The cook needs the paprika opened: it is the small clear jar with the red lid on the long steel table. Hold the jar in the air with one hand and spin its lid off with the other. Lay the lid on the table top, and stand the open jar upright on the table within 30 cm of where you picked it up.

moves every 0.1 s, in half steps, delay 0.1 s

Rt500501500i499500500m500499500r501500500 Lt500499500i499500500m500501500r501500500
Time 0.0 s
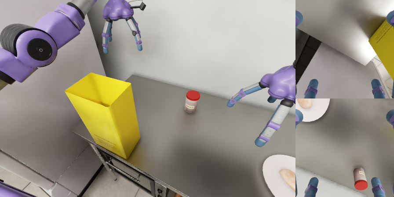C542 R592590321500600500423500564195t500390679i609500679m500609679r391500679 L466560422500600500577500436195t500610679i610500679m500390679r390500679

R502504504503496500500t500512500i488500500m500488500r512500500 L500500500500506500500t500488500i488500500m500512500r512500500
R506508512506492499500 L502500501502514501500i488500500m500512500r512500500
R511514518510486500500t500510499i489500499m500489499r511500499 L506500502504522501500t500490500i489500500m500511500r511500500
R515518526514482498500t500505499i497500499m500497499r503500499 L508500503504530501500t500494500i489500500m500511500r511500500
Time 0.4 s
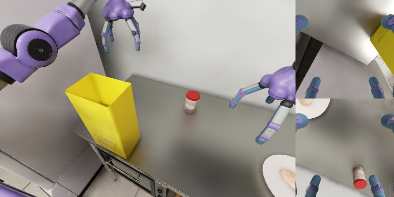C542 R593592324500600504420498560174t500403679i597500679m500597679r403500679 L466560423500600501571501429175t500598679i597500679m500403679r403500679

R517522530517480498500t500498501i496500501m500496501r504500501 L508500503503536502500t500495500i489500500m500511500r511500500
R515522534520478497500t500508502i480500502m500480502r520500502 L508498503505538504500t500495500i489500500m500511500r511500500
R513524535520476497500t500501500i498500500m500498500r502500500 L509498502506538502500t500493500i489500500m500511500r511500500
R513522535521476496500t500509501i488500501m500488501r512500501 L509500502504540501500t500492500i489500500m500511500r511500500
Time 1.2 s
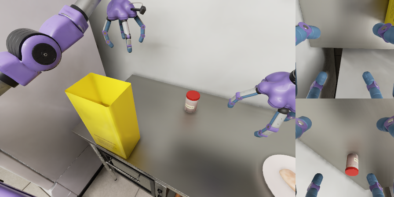C542 R598600338498596529405489530166t500406679i592500680m500592680r408500680 L469560424499600508525507404133t500581679i572500679m500428679r428500679

R506518535524478495500 L506498502505538504500t500491500i496500500m500504500r504500500
R506518535524478495500 L506500502505538504500t500492500
R503518535524480495500 L505498504503538502500t500495499i487500498m500513498r513500498
R502516534524480495500 L505500504503538502500t500497500i499500500m500501500r501500500
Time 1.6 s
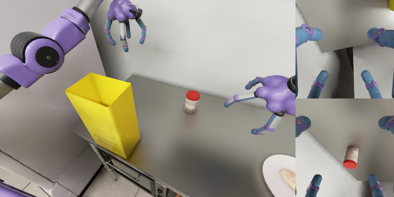C542 R599604346494590543401488512169t500405679i594500679m500594679r406500679 L470559424499599511497511401118t500570679i568500679m500432679r432500679

R500516533525480494500 L505500504503538502500
R501516531525480494500 L506500502503538502500
R500516530525482494500 L506498502503538502500
R500514530525482494500 L505498504503538502500
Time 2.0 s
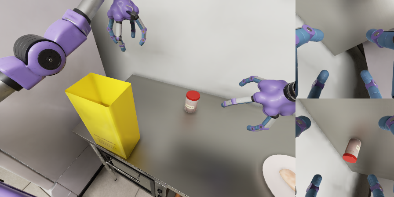C542 R598608353490580559401492493169t500405679i594500679m500594679r406500679 L472559425501599513466513407115t500568679i567500679m500433679r433500679

R499514532526482495500 L505500504503538502500
R500516530525484494500 L505500504505538504500
R497516528526484492500 L503500502505540504500
R495516526526484492500 L503498502502540504500
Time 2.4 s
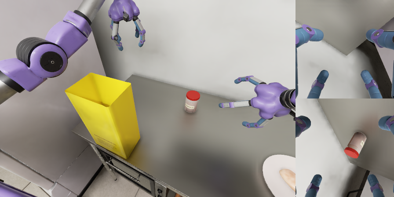C542 R598610360485569571402499480169t500405679i594500679m500594679r406500679 L473559426503599516440514421115t500568679i567500679m500433679r433500679

R495516526526486492500 L503498502502538504500
R495518526527486491500 L503498502503538502500
R492520524527486491500 L505500504503538502500
R492522524527486491500 L505500504503538502500
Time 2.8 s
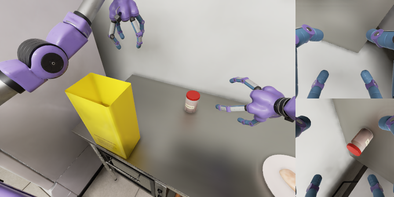C542 R596613365480556581405511470169t500405679i594500679m500594679r406500679 L473559427505599516420514442115t500568679i567500679m500433679r433500679

R489522522527488491500 L503500502505538504500
R487524520527488491500 L502500504505538504500
R486526519526488489500 L502500504503538502500
R483528520526488489500 L503498502503538502500
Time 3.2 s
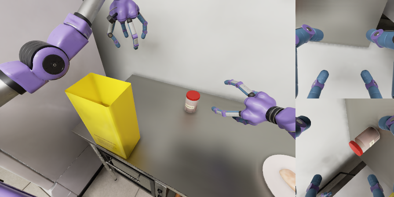C542 R593618370476541588410524464169t500405679i594500679m500594679r406500679 L474559427507598517407513467115t500568679i567500679m500433679r433500679

R480528517526488489500 L503500502505538504500
R478530516526488489500 L503500502505538504500
R476530515524490488500 L503500502503538502500
R476528515524490488500 L502500504503538502500
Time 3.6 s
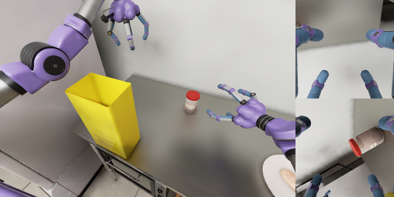C542 R589623373471528591415536462169t500405679i594500679m500594679r406500679 L475559428509598518401511491115t500568679i567500679m500433679r433500679

R473526512523490490500 L502500504506538502500
R472526511523490490500 L503500502506538502500
R470526510524492488500 L504500501505538504500
R470524510526492489500 L503500502505538504500
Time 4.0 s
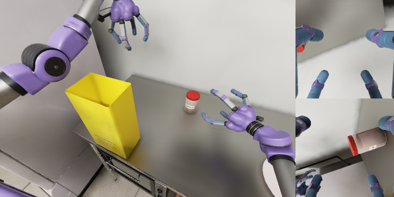C542 R582628376466514593422551464169t500405679i594500679m500594679r406500679 L476559428513598518403508523115t500568679i567500679m500433679r433500679

R471522508524492491500 L504500501506538502500
R471520505524492491500 L503502502506538502500
R472518504523494490500 L504502501506538502500
R476516502522496491500 L504498501506536502500
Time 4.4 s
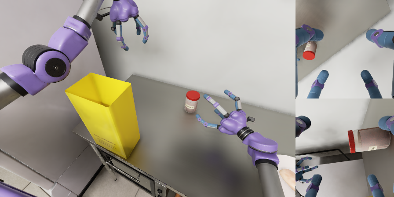C542 R576632377461500592428562470169t500405679i594500679m500594679r406500679 L476559429516597518413505550115t500568679i567500679m500433679r433500679

R480512503520498493500 L504498501504532501500
R484510501516498495500 L503500502503526502500
R487506500514498495500 L503500500503520502500
R490506500510500497500 L503500500503516500500
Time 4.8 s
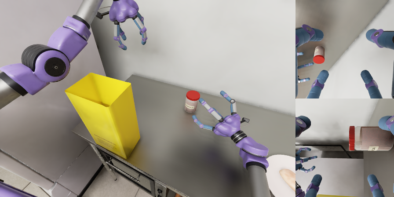C542 R573634377460491591431568477169t500405679i594500679m500594679r406500679 L477559429518597517424502565115t500568679i567500679m500433679r433500679

R493504500507500498500
L499500502500504500500
R500500500
hold
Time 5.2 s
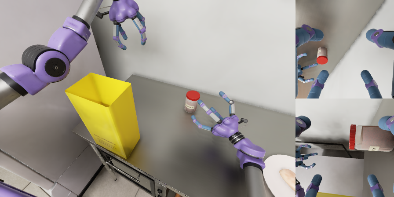C542 R572634377460487591432570480169t500405679i594500679m500594679r406500679 L477559429519597517428502570115t500568679i567500679m500433679r433500679

hold
R490506520t500510500i494500500m500494500r506500500
R480510543t500514500i489500500m500489500r511500500
R470512563i489500500m500489500r511500500
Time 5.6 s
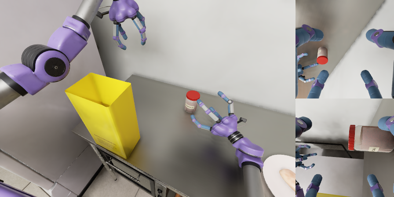C542 R570635380460487591432570479161t500411679i591500679m500591679r409500679 L477558429519597517428502570115t500568679i567500679m500433679r433500679

R467510570497500500500i489500500m500489500r511500500
R469508567t500502500i490500500m500490500r510500500
R475506559t500503500i495500500m500495500r505500500
R482504544t500505500i496500500m500496500r504500500
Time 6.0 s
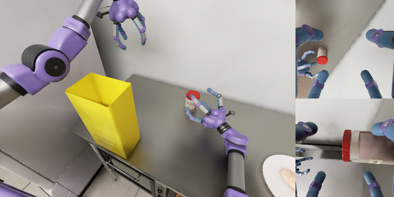C542 R564637393459488590432570479138t500419679i578500679m500578679r422500679 L477559429519597517428502569115t500568679i567500679m500433679r433500679

R486500532t500499500i494500500m500494500r506500500
R492500517t500509500i479500498m500479498r521500498
Rt500503500i499500500m500499500r501500500
Rt500508500i494500500m500495500r506500500
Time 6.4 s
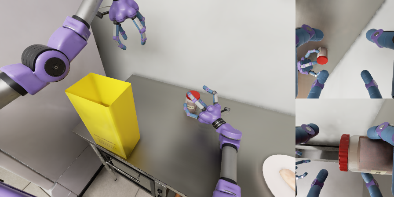C542 R561637399460488591432570479118t500427679i566500678m500565678r436500678 L477559429519597517428502570115t500568679i567500679m500433679r433500679

Rt500498500i511500501m500511501r490500501
Ri507500500m500507500
Rm500506500r493500500
Ri502500500
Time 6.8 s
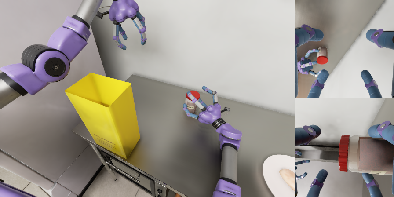C542 R561637399460488591432570479129t500425679i575500679m500574679r426500679 L477559429519597517428502570115t500568679i567500679m500433679r433500679

Rt500512500i488500500m500488500r512500500
Rt500512500i488500500r512500500
Rt500512500i488500500m500488500r512500500
Rt500512500i488500500m500488500r512500500
Rt500503499i496500499m500496499r504500499
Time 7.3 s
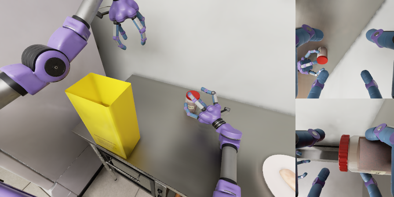C542 R561637399460488591432570479106t500438679i565499679m499564679r438500679 L477559429519597517428502569115t500568679i567500679m500433679r433500679

Rt500508497i484501496m501484496r514500496
Rt500516494i470502491m502470491r525500491
Rt500524492i460502486m502460486r534500487
Rt500517494i464505488m505464488r524500491
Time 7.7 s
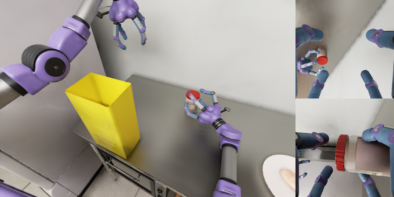C542 R561637399460488591432570479082t500454675i556493677m493555677r459500673 L477559429519597517428502569115t500568679i567500679m500433679r433500679

Rt500505499i471509491m508472491r511501497
Rt500485507i497509503m505500503r482502508
Rt500483508i496511503m506500503r479503509
Rt500484506i495512502m508499502r478503507
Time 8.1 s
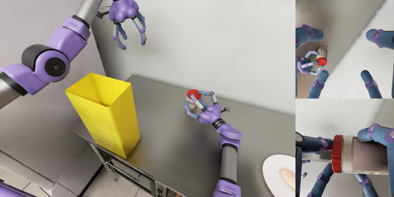C542 R561637399460488591432570479083t500453677i556493679m492555679r456499677 L477559429519597517428502569115t500568679i567500679m500433679r433500679

Rt500498500i492509500m509494500r494501501
Rt500503498i489508498m509491499r503500498
Rt500504498i487507498m510489498r506499498
Ri485507497m511487498
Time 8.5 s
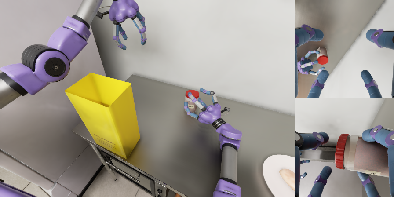C542 R561637399460488591432570479094t500446679i560499681m496560681r445501679 L477559429519597517428502569115t500568679i567500679m500433679r433500679

Rt500501500i484508496m512486497
Ri482508496m512484496
Ri481508495m512482495
Ri480509495m512481495
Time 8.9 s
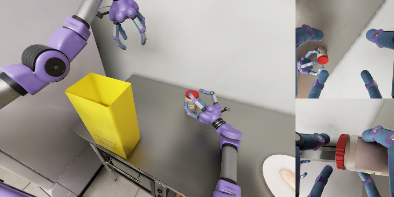C542 R561637399460488591432570479093t500448679i560498681m497560681r447500679 L477559429519597517428502569115t500568679i567500679m500433679r433500679

Ri479510494m513480494
Ri478511494m513479494
Ri477511493m514477493
Ri476512493m514476493
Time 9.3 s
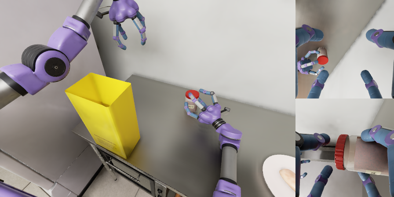C542 R561637399460488591432570479092t500448679i559497680m497560680r447500679 L477559429519597517428502569115t500568679i567500679m500433679r433500679

Ri475513492m514475492
Ri475514492m515474492
Ri474515492m515473492
Ri474516491m516472491
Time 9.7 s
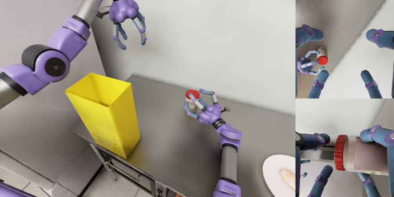C542 R561637399460488591432570479091t500448679i557495679m497559680r447500679 L477559429519597517428502569115t500568679i567500679m500433679r433500679

Ri473517491m516471491
Ri472517491m517470490
Rt500485500m517469490r488500501
Rt500476502r484500502
Rt500476501r484500502
Rt500475499r484500501
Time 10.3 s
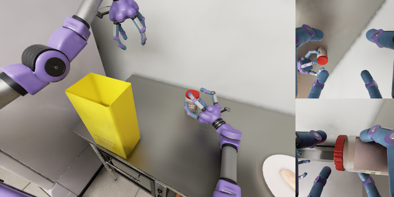C542 R561637399460488591432570479109t500430680i557495679m497559680r435500680 L477559429519597517428502569115t500568679i567500679m500433679r433500679

Rt500475497r484500500
Rt500475495r484500499
Rt500476493r484500498
Rt500476492r484500498
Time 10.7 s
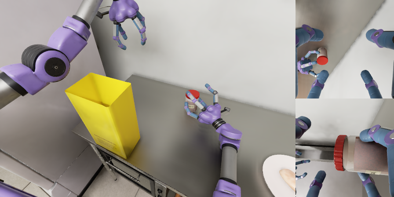C542 R561637399460488591432570479140t500399676i557495679m497559680r417500681 L477559429519597517428502569115t500568679i567500679m500433679r433500679

Rt500482493r484500497
Rt500487495r484500496
Rt500490496r484500495
hold
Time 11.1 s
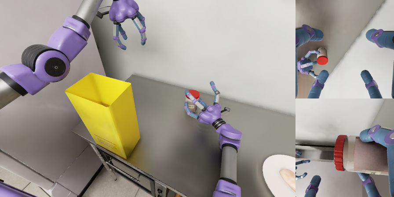C542 R561637399460488591432570479163t500376668i557495679m497559680r397500677 L477559429519597517428502569115t500568679i567500679m500433679r433500679

hold
hold
Rt500508507r493500498
Rt500493497r485500493
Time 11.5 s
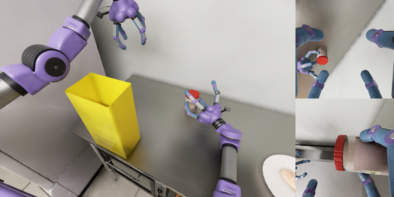C542 R561637399460488591432570479168t500371666i557495679m497559680r389500674 L477559429519597517428502569115t500568679i567500679m500433679r433500679

Rt500490494r485500493
Rt500485490r485500492
Rt500490494r490500495
Rt500493495r492500496
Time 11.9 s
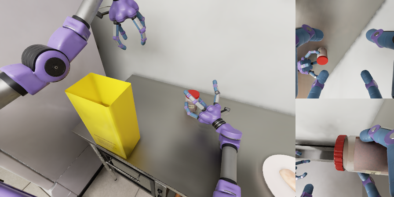C542 R561637399460488591432570479179t500360661i557495679m497559680r371500666 L477559429519597517428502569115t500568679i567500679m500433679r433500679

Rt500493495r494500497
Rt500496496r494500497
hold
hold
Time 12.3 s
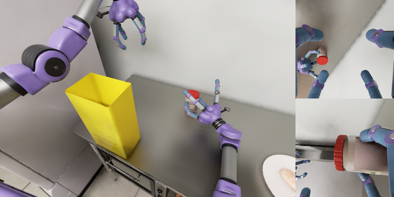C542 R561637399460488591432570479186t500352655i557495679m497559680r363500662 L477559429519597517428502569115t500568679i567500679m500433679r433500679

R500486500 L503500500502506501500
R499472502 L504500501504516501500
R492458504501498498500 L506500499506524502500
R485450506 L504502501506530502500
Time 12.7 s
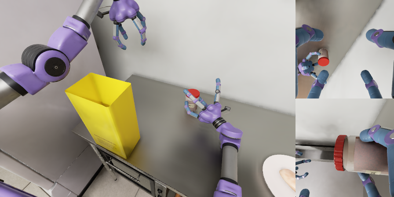C542 R561635399460488591432570478187t500352655i557495679m497559680r361500661 L478559429519597517432500573115t500568679i567500679m500433679r433500679

R476444512502498497500 L506502499506534502500
R468442516505496496500 L506500499506536502500
R460444520505496496500 L507500500508536503500
R457446520504496495500 L507500500509536502500
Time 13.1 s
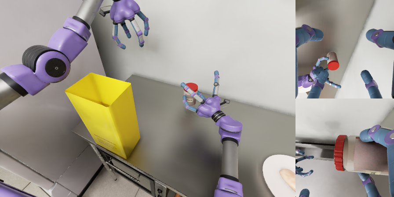C542 R555622402457487589434572479187t500352655i557495679m497559680r361500661 L479559429522596516454495589115t500568679i567500679m500433679r433500679

R454448521505494494500 L508500499509536502500
R452450524505494494500 L507500500509534502500
R451452525505494494500 L509502502508534503500
R449454524505494494500 L510500500509536502500
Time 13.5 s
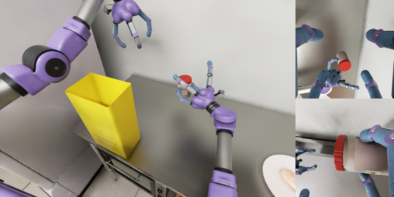C542 R545612406453487588438575478187t500352655i557495679m497559680r361500661 L481559429524596516479489597115t500568679i567500679m500433679r433500679

R449454524505494494500 L510500500509536502500
R449454524505494494500 L510502500510534503500
R449456524505494494500 L510500500510534503500
R448456526505496494500 L511500498510536503500
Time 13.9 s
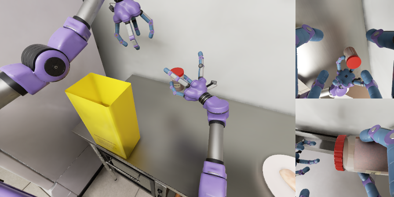C542 R534602411449486585443579479187t500352655i557495679m497559680r361500661 L483559429526595516505482598115t500568679i567500679m500433679r433500679

R448456526505496494500 L511500498510536503500
R448454526505494494500 L511502498510534503500
R449456524505494494500 L514502498510534503500
R449454524505494494500 L514502498510534503500
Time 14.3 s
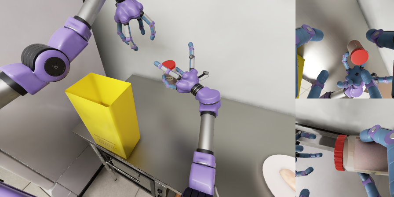C542 R523593416446486583447582479187t500352655i557495679m497559680r361500661 L486559429528595516531475592115t500568679i567500679m500433679r433500679

R449454524505494494500 L513500500512534504500
R451456525505494494500 L513502500512534504500
R453460522504494495500 L514502498512534504500
R457462520504496495500 L514502498512534504500
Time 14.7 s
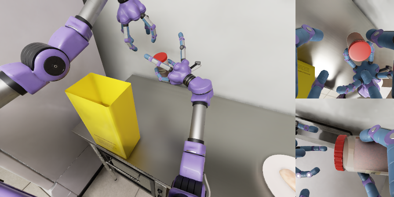C542 R514585421442485580451585480187t500352655i557495679m497559680r361500661 L488560429529594516551471581115t500568679i567500679m500433679r433500679

R461466518504496495500 L514502498512532504500
R467470517504496495500 L513502500510530503500
R472476514 L511502498509524504500
R476478512502498497500 L511500498508520503500
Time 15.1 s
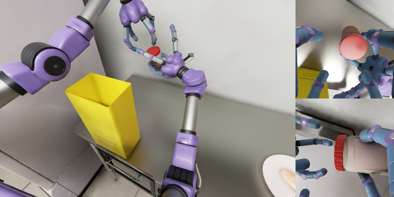C542 R504577425439486578455587481187t500352655i557495679m497559680r361500661 L491560428530594517571466562115t500568679i567500679m500433679r433500679

R481482508 L508500499506516502500
R487488508501498498500 L506500499504512501500
R493494502
hold
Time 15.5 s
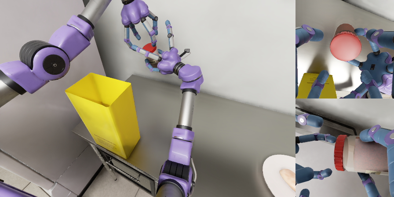C542 R501575427438486577456588481187t500352655i557495679m497559680r361500661 L493560428530594518578466553115t500568679i567500679m500433679r433500679

hold
R500498500
hold
L503510502t500495500i495500500m500505500r505500500
R499500502501500498500 L508526506
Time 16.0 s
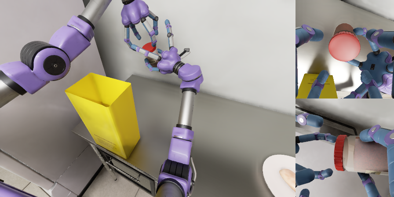C542 R501574427438486577457588481187t500352655i557495679m497559680r361500661 L493561428530594518578465553114t500567679i567500679m500433679r433500679

R500500503 L512540507t500495500i495500500m500505500r505500500
L512542507t500494500i495500500m500505500r505500500
R500498500 L512536507i495500500m500505500r505500500
L510530507t500493498i489500498m500511498r511500498
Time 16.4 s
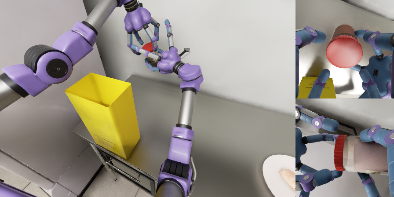C542 R501574427437486577457588481187t500352655i557495679m497559680r361500661 L496569430530594517578466553100t500559679i560500679m500440679r440500679

L506518505t500499500i497500500m500503500r503500500
L502508501
hold
hold
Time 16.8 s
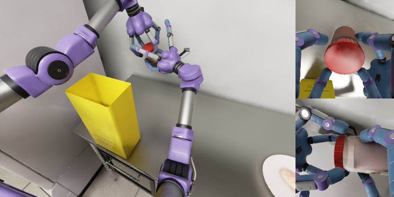C542 R501574427437486577457588481187t500352655i557495679m497559680r361500661 L496571430530594518578465552095t500558679i557500679m500443679r443500679

Li501500500r499500500
Lt500493500i494500500m500506500r506500500
Lt500487500i488500500m500512500r512500500
Lt500487500i488500500m500513500r512500500
Lt500487500i487500500m500513500r513500500
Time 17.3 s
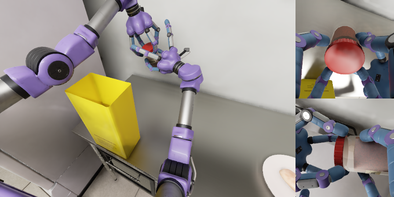C542 R501574427437486577457588481187t500352655i557495679m497559680r361500661 L496571430530594518578465553076t500548679i548500679m500453679r452500679

Lt500496498i495500498m500504498r505500498
Lt500489495i484501494m500514494r514500494
L500502500t500482491i473501488m500525488r524500489
Lt500479491i471500487m500527488r526500488
Lt500480492i472500488r525500489
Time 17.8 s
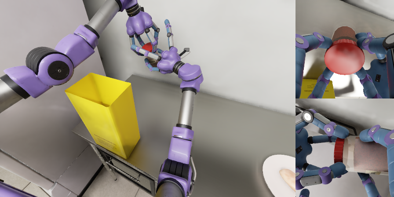C542 R501574427437486577457588481187t500352655i557495679m497559680r361500661 L496572430530594518578465553070t500546678i546500678m500456678r456500678

Lm501526489
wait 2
L500500500497490498500
L500498500491476496500
L498498499486458492500
L498498499483442490500i471498488m497526489r523503490
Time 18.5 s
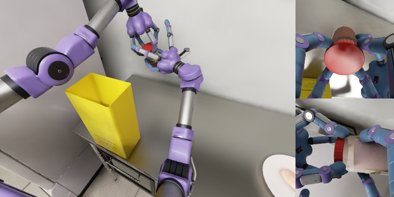C542 R500574427437486576457588481186t500352655i557495680m497558679r361500661 L496572430530594517571466562070t500546678i547502678m503456678r457498677

L500500500475426486500i471496488m495525490r522505491
R502500501503504500500 L501500498470412483500
L498498499469406481500i470495487
R500500503 L501500498469404484500
